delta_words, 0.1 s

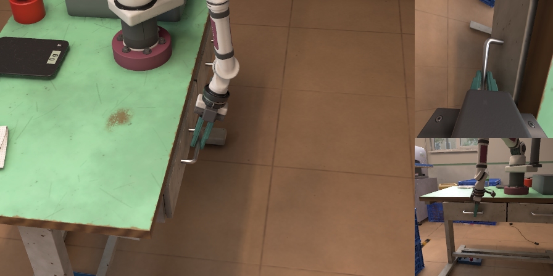R -73 1301 1335, -33 93 -16, -94 -31 14, 12. Camera 1965, -3 69 72, 100 4 0

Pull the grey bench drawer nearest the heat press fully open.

R right 7 near 2 tipaway 0 close 12
